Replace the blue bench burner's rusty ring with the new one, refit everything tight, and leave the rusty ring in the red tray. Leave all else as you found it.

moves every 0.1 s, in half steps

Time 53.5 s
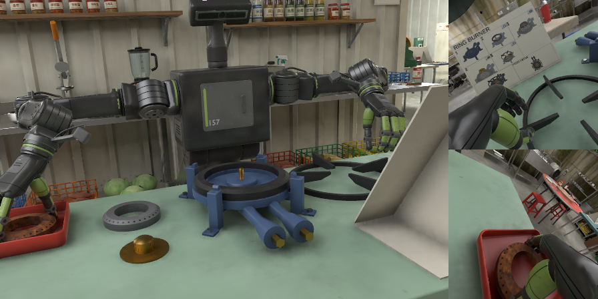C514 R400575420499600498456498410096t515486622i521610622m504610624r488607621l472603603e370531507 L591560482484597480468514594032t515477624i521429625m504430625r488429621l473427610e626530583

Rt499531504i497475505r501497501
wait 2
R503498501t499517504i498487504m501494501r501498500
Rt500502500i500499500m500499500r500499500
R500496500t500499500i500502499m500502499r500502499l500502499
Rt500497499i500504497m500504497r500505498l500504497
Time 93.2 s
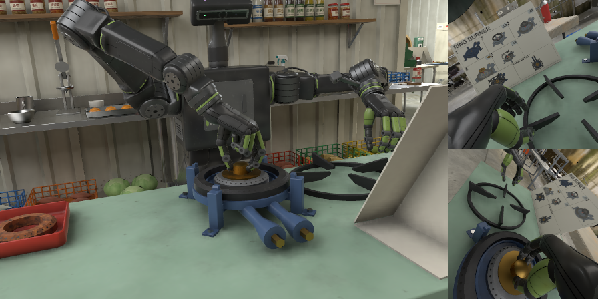C514 R505556444500600500599500488027t516524624i524566625m506565625r490543556l478542551e420480478 L592560482484597480468514594032t515477624i521429625m504430625r488429621l473427610e626530583

R497490499500494500500t499497500i500503500m500503500
R498492501500452500500t500495500i500504500m500504500
R497498504500408500500t500494500i499507500m500508500r500498504l500498504
R496502500500388500500t500496500i499505500m500506500r500499503l500499503
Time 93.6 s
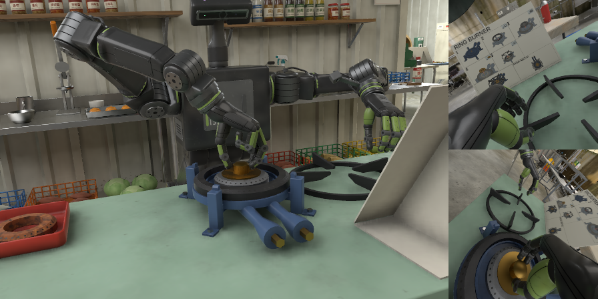C514 R505554445500600500597500522037t515520624i524571625m506571625r490543557l478541551e420489471 L592560483484597480468515594032t515477624i521429625m504430625r488429621l473427610e626530583

R498502501501384502500t500500501r500498506l501498506
R500500504501384502500l500500503e591542458
R498500505500382500500r500500504l500500503
R498500505500382500500t500501500r500500502l500500502
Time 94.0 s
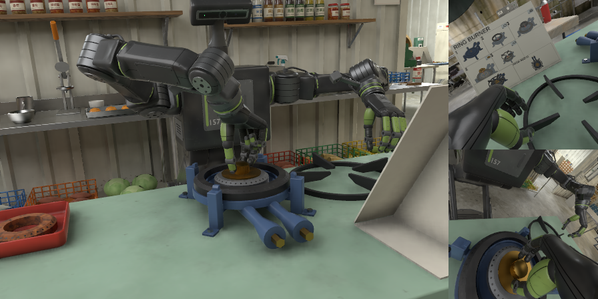C514 R505554444500600499545501589040t515519625i523574625m506574625r490541563l478540557e436499462 L592560482484597480468514594032t515477624i521429625m504430625r488429621l473427610e626530583

R497500504501382502500r500500502
R497500504499382503500r500500502
R497500502499382503500r500500502l501500501e586494514
R497500502499382503500r500499501e579460531
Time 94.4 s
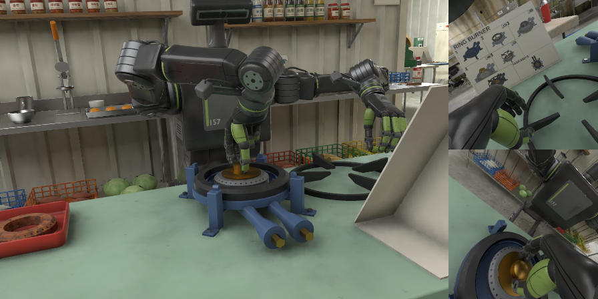C514 R504555444501600500461501592040t515520625i523574625m506574625r490541565l478540558e456502462 L592561482484597480468514594032t515477624i521429625m504430625r488429621l473427610e626530583

R497496502499382503500r500499501e562448536
R496496500498382501500l500499501
R497498499498382501500e506466519
R497498499498384501500
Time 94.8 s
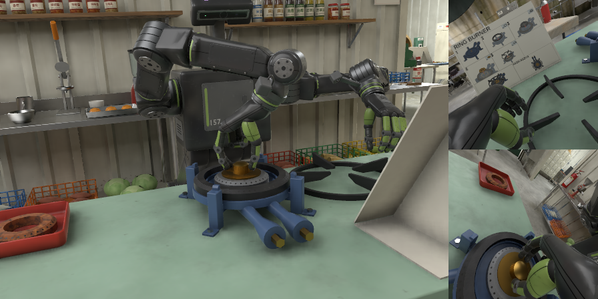C514 R504555444501600500404501528040t515520625i523574625m506574625r490540566l479539560e463493467 L592560483484597480468514594032t515477624i521429625m504430625r488429621l473427610e626530583

R497496499498384501500
R500496500500384500500
R500498500500384500500e445472508
R500500500500384500500
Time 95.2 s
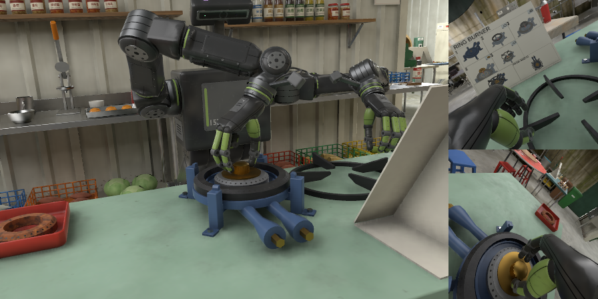C514 R504555444500600500417500445040t515520625i523574625m506574625r490540566l478539560e454487469 L592560482484597480468514594032t515477624i521429625m504430625r488429621l473427610e626530583

R498500501500384500500t500506500i500495500m501495500
R499500503499384498500
R499500503499384498500i500495500m500495500e394516500
R498500501499384498500t500499500i500495500m500495500
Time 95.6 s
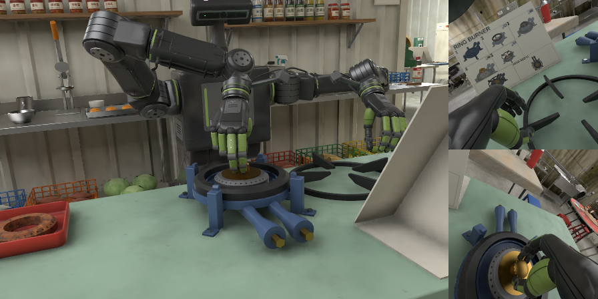C514 R505555444500600500489500401031t516524625i523569625m507570625r490540566l478539560e433488469 L592560482484597480468514594032t515477624i521429625m504430625r488429621l473427610e626530583

R497500499499392498500i500495500m500495500
R497500499499434498500t499502500i500499500m500499500
R498500501499478498500t500515497i499495498m500495498r500500499l500501499
Rt502526492i499489496m499491495r500500497l501500497
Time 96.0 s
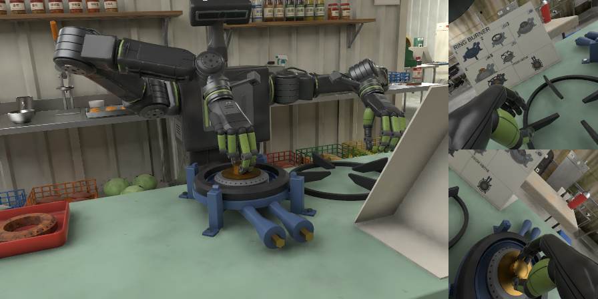C514 R505556444500600500540500408028t515524625i523567625m506567625r490540566l478539560e419494469 L591560482484597480468514594032t515477624i521429625m504430625r488429621l473427610e626530583

R500498500500500500500m499490496l501501497
Rt502522493i499489497m500490496r500500497
R499496498500508500500t502525492i498488497m500488496r500500497l501500498
R497498499502548499500t503528490i498487496m500487495l500500498e544474501
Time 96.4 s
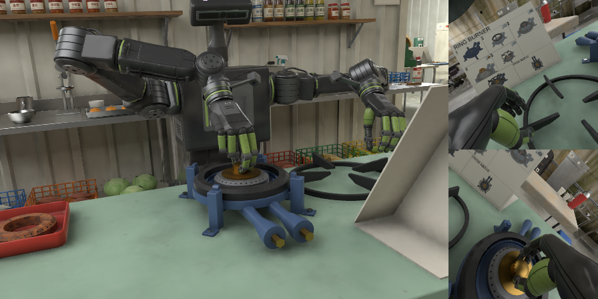C514 R505556444500600500539500408025t515526624i524566625m506566625r490540562l479540556e420494469 L592560483484597480468514594032t515477624i521429625m504430625r488429621l473427610e626530583

R497498499502588499500t503526491m499488495r500500497l500500498
R497500499501608502500t503523493i498490497m499489496r500500497l500500498
R497500499501610502500l500501498e608474501
R496500500500610500500t503527491i498488497m500488496r500501497l500501498
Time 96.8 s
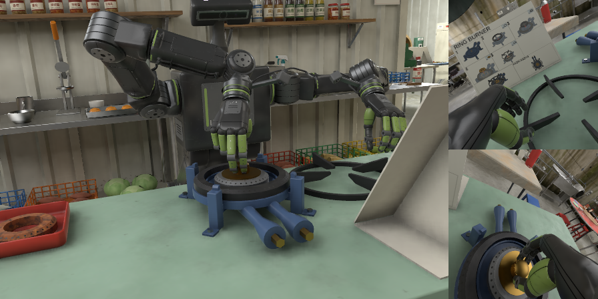C514 R505556444500600500468500405025t515526624i524565625m506566625r490540559l479540553e439487469 L592560483484597480468514594032t515477624i521429625m504430625r488429621l473427610e626530583

R496500500500612500500t504530489i498487496m500486495l500501498
R496500500503612501500t504531488i498486495m500486494
R494502501503612501500r500501499l500501499e572518498
R494502501500612500500
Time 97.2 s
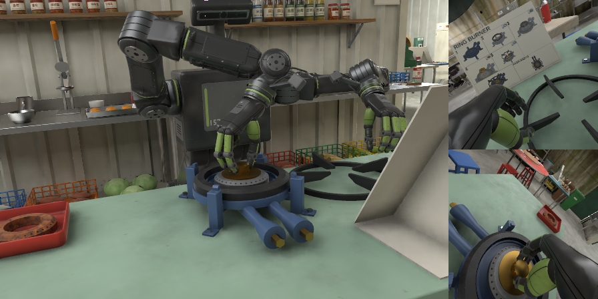C514 R505556444500600500408500461024t515526624i524564625m506566624r490541557l478541551e457489468 L592560482484597480468514594032t515477624i521429625m504430625r488429621l473427610e626530583

R494502501500610500500
R495502503502610499500i497487496r499502499
R495502503502610499500
R495502503502610499500e505526488
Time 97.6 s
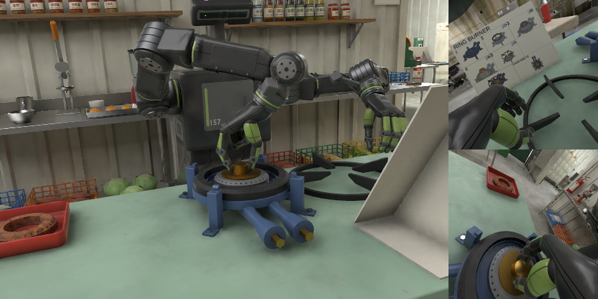C514 R505556444500600499409500541025t514526624i524565625m506566624r490543556l478542551e463495466 L592561482484597480468514594032t515477624i521429625m504430625r488429621l473427610e626530583

R495502503502612499500
R496502505500612500500
R497502504499612498500
R497502502501612497500t506532488m499487495
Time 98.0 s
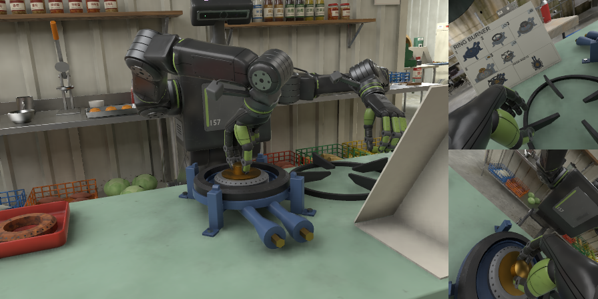C514 R505556444499600499469500595025t514526624i523565625m506566624r490543556l478542551e457498464 L592560482484597480468514594032t515477624i521429625m504430625r488429621l473427610e626530583

R497502502501608497500
R498500501501594497500
R500500500499580498500
R502500499499572498500t512531489m499484494e430496505
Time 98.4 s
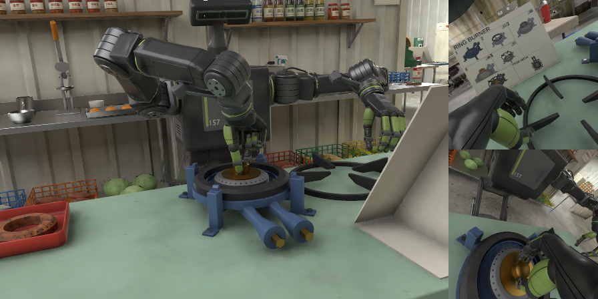C514 R504556445499600500537500593024t510527624i524564625m506567625r490543556l478542551e442496463 L591560482484597480468514594032t515477624i521429625m504430625r488429621l473427610e626530583

R502500499499570498500e425504505
R501500497498570497500
R501498497498566497500t513531488
R501498497499544498500
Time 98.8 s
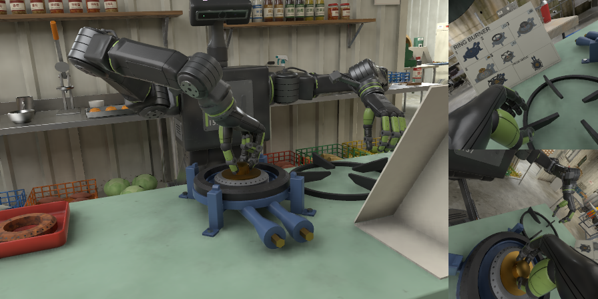C514 R504556445500600501577500564023t507528623i525564625m505567625r490543556l478542551e428495466 L591560483484597480468514594032t515477624i521429625m504430625r488429621l473427610e626530583

R503498496t518530489
Ri497485495
Rm500488495
R497498502497504499500
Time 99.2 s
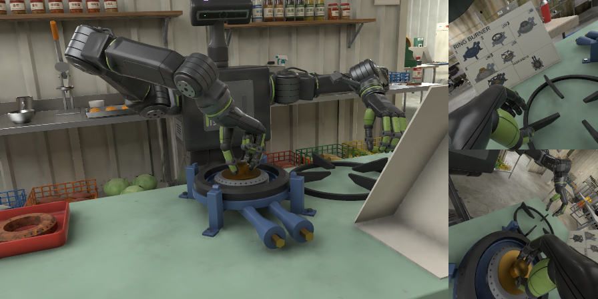C514 R505556444500600501581500558023t511528624i524565625m505564624r490543556l478542551e427494466 L592561482484597480468514594032t515477624i521429625m504430625r488429621l473427610e626530583

R497498502497518499500e481502504
R497498502500534500500t516531488i497484495e467504507
R497498502500540500500
R497496502500542500500e469492515
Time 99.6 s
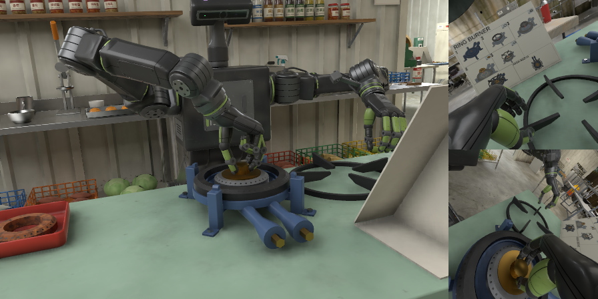C514 R505556444500600500591500542022t509528623i524566625m506565625r490543556l478542551e422494468 L592560482484597480468514594032t515477624i521429625m504430625r488429621l473427610e626530583

R497496502500542500500t519530488i497483494
R496496505499540498500e478486517
R497496506500526500500t521529488i496480493m500491496
Rm500495498
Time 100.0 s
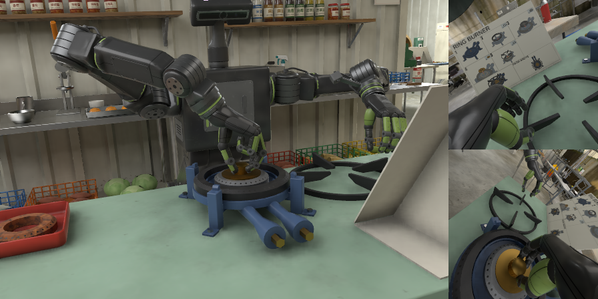C514 R505556443500600500598500517017t510531623i524567625m505559623r490543556l478542551e418492470 L592561482484597480468514594032t515477624i521429625m504430625r488429621l473427610e626530583

R496496514
hold
Rt514521493i497484495m500497499
R496494514t506507499i499495499m500499500 L498500501
Rt500499500i500501500m500501500 L498502501
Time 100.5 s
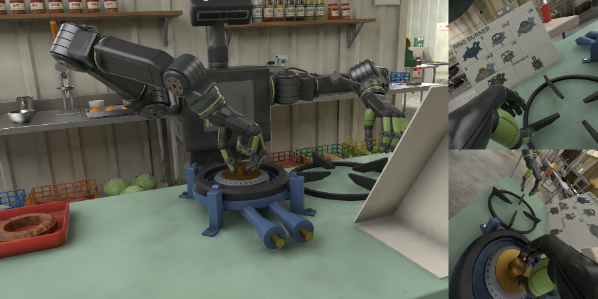C514 R505556443500600500599500517019t509530623i524568626m505560623r490543556l478542551e418492471 L592561482484597480468514594032t515477624i521429625m504430625r488429621l473427610e626530583

Rt501497500i500503500m500503500
Rt502495500i500505500m500504500
Rt506487500i500512499m501514500r500498504l501498502
R497496504t508487501i500508500m501516501r500499504l500499503
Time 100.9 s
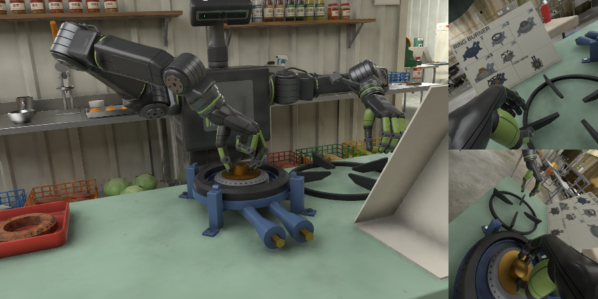C514 R505556444500600500599500516039t511520623i524576625m505571624r490542558l478541552e418491471 L592561482484597480468514594032t515477624i521429625m504430625r488429621l473427610e626530583

R498480501t506491501i500504500m502515501r500498507l501498506
R500462500500496500500t503505501i500495500m501499501r500499507l501499507
R508458507500478500500m500496501
R518466511500454500500t500507500i500495500m500495500
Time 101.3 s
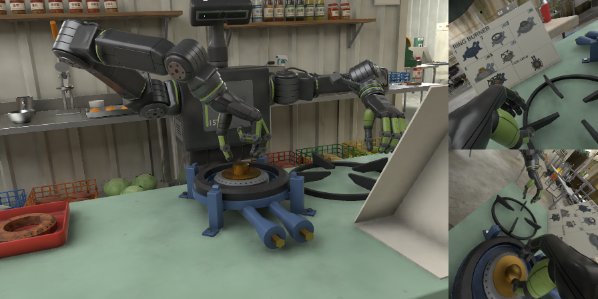C514 R506549445500600500596500528039t516521625i524574625m506575626r490540565l479539560e419490471 L592561482484597480468514594032t515477624i521429625m504430625r488429621l473427610e626530583

R524480514500430500500t499503500i500496500m500495500
R530490517500414500500t499504499i500498499m500497499
R528496517498406501500t500512497i499494499m500494498r500500498l500500498
R522498515499404503500t500503500i500498500m500498500r501500500l500500499
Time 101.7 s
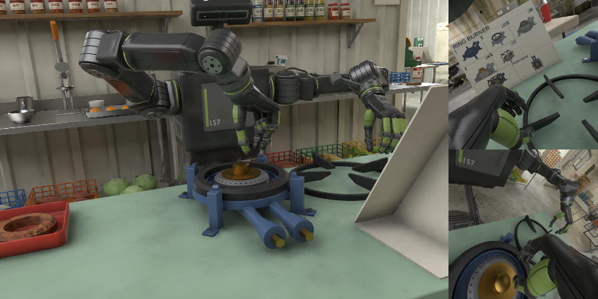C514 R512547448500600499559501581026t515529623i523569625m507570624r490540565l479539559e434497464 L592561482484597480468514594032t515477624i521429625m504430625r488429621l473427610e626530583

R517498514499404503500t501507498i499495499m500496499r500500498l500500498
R514498513499404503500t500493501i500502500m500501501r500500501l500500501
R513500511499406503500t500494501i500503501 L497498502
R513500511497406502500r500500502e596504515
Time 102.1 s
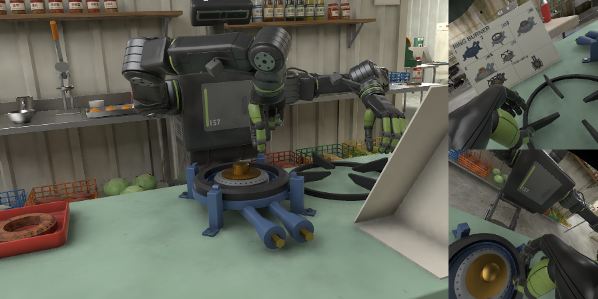C514 R516547450500600499492501600031t515524624i523570625m507570625r490540565l478539559e457502462 L592561482484597480468514594032t515477624i521429625m504430625r488429621l473427610e626530583

R510500510497414502500e587474532
R509498508497420502500e585444553
R509496508497420502500e584434568
R509496508497414502500e570448564
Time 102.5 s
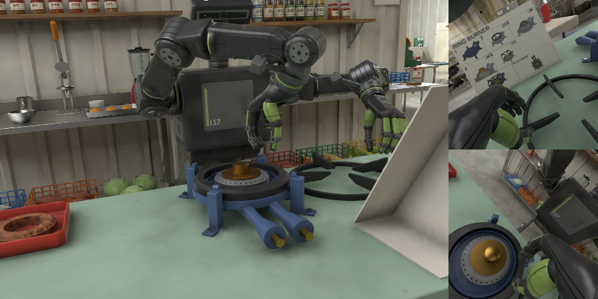C514 R519546452500600497435502576033t515523624i523571626m507571625r490540566l478539560e475492472 L592561482484597480468514594032t515477624i521429625m504430625r488429621l473427610e626530583

R511498508497408502500e544472542
R512500509497404502500e513490515
R513498511494404501500e491500496
R513498511491404500500e476508481
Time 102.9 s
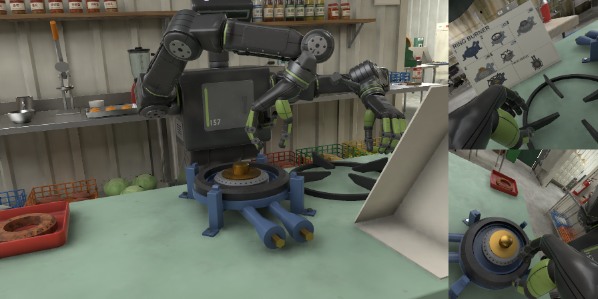C514 R523547454502600494401503515033t515523624i523571626m507571625r490540566l478539560e478488477 L592561482484597480468514594032t515477624i521429625m504430625r488429621l473427610e626530583

R514498513490404499500e469514474
R513496511487406498500e465504478
R513496511486408499500e462484494
R513496511486406499500e456474499
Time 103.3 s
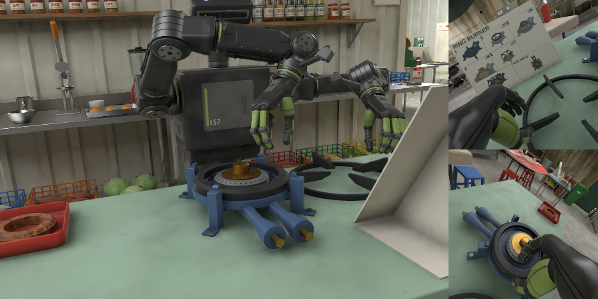C514 R526547456509599488416501446033t515523624i523571626m507571625r490540566l478539560e471488473 L592561482484597480468514594032t515477624i521429625m504430625r488429621l473427610e626530583

R511496512487406498500e447478495
R510498510487406498500e439486489
R510498510486406496500e432494485
R510498510486406496500
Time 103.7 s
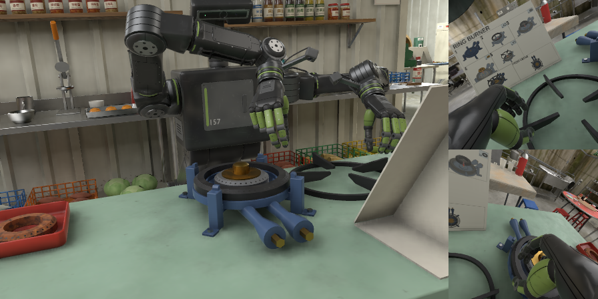C514 R529546458519598488472494404033t515523624i523571626m507571625r490540566l478539560e457485471 L592561482484597480468514594032t515477624i521429625m504430625r488429621l473427610e626530583

R510498510487410498500
R512498509487414498500
R515498510490430499500
R521500513495460498500
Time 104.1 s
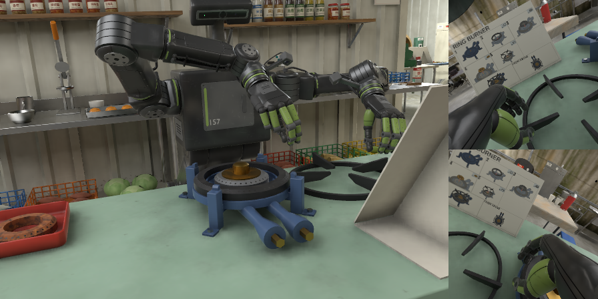C514 R533546460524597493528486405033t515523624i523571626m507571625r490540566l478539560e442489467 L591561482484597480468514594032t515477624i521429625m504430625r488429621l473427610e626530583

R529518518499486498500
R535550522
R535568522502500499500
R528560517
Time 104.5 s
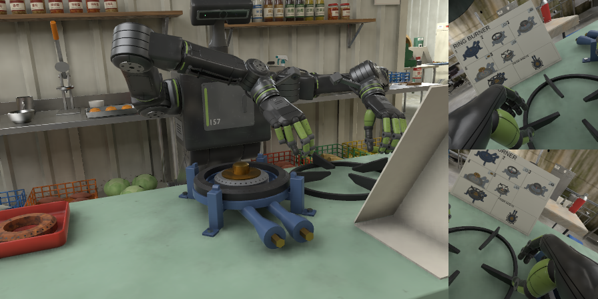C514 R541557464525597494532486406033t515523624i523571626m507571625r490540566l478539560e450494464 L592561482484597480468514594032t515477624i521429625m504430625r488429621l473427610e626530583

R515538510
R503516505
hold
hold
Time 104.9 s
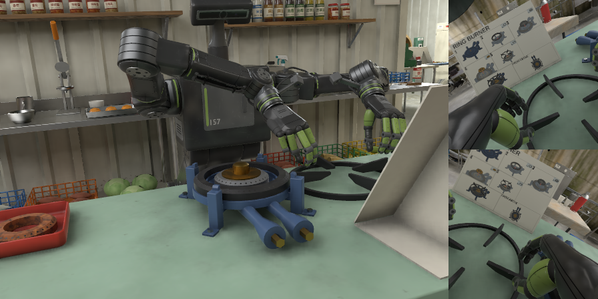C514 R542561465525597494531486406033t515523624i523571626m507571625r490540566l478539560e454497464 L592561482484597480468514594032t515477624i521429625m504430625r488429621l473427610e626530583

R500512500t500503500i500497500m500499500 L497510504500502500500i499501500r500504500l500504500
R501526502500502500500t501513497i500493498m500494498r500500498l500500499e516508500 L497526504t500492499i499505499m500502500
R502534503t500505499i500497499m500498499r500500499l501500500 L497536504501502502500t500496500i500504500m500504500
R499536503500502500500t501512497i499493498m499494498r500500498l501500498 L497536504500502500500t500494499i500503499m500502500r500504500l500504500
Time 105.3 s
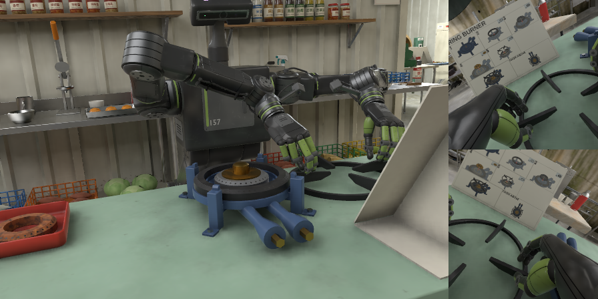C514 R543567465525597494531486406021t516531623i523566624m507567624r490540565l479539559e457499463 L592567483483597480470514594024t515472624i521433625m504433625r488433621l473431610e626530584

R498534501t499499502i500498501m500498502r500500501l500500501 L499532503t501486496i500508498m500504499r500504501l500504500
R497526502l500500501 L497526502t500498500i500504500m500504500r500504500l500505500
R498514501t499498502i501499501m500498501 L497514502t499501501i500501501r500505500l500506500
R498504501t500503500i501496500m500495500 Lt499504503i500500502m500503501r500505500l500506500
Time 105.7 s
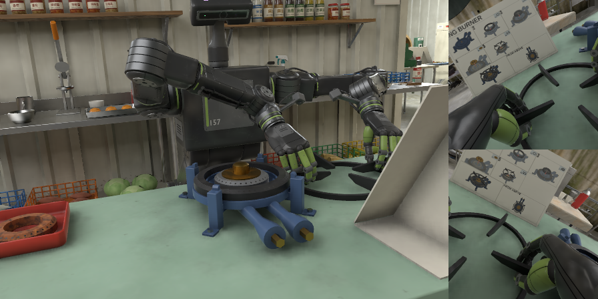C514 R543572465525597494530486406017t515532624i524563625m506564625r490540566l479539560e458502462 L591572483483597480470514594016t515468623i521437625m504437625r488439621l473438610e626531585

Rt500505500i500495500m500494500 L498498501i500503500m500504500r500505500l500506500
Rt500505500i500495500m500495500 Lt500497501i500505500m500505500r499500500l500506500
Rt500504500i500495500m500495500 Lt500495500i500506500m500505500r500499500l500506500
Rt500504500i500495500m500495500 Lt500494500i501500500m500501500
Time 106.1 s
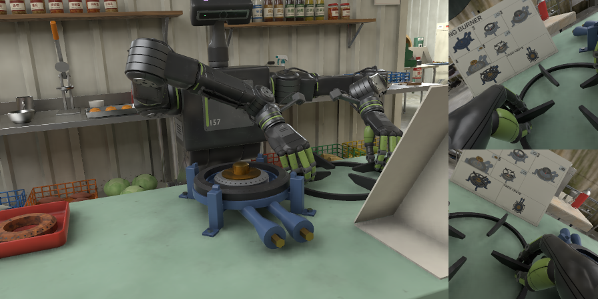C514 R543572465525597494530486406007t515536625i524557626m506557626r490540566l479539560e458502462 L592572483483597480470514594010t515465625i521440626m504441626r487439622l472445610e626531585

Rt500499500m500495500 Lt500494500i500499500m500499500
Rt500506498i499497499m500497499 Lt500495499i500499499
Rt502519493i498492496m499493495r500500498l500500498 Lt500494500
Rt503530487i497487494m499488492r500500497 Lt501490496i499508498m500504498r500502499l500498500
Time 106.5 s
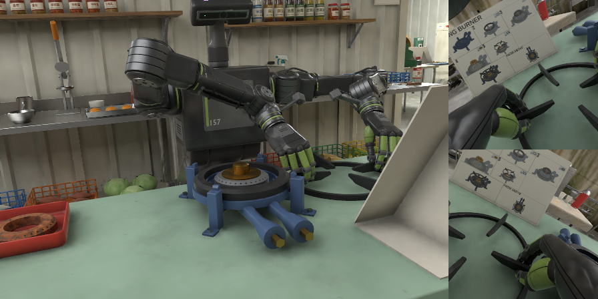C514 R543572465525597494530486406004t515537624i524556625m506555625r490540565l479539559e458502462 L592572483483597480470514594006t515460625i521439625m504439626r488439622l472447610e626531585

Rt504532484i497485493m499486491l501500497 Lt502479491i499514496m500508497r500504499
Rt504531485i497484493m499485492r500500497 Lt504471484i499519493m501511496r500505498
Ri496484493r500500497l501501497
R498494501t503530485 L498496501t504471485i499518493
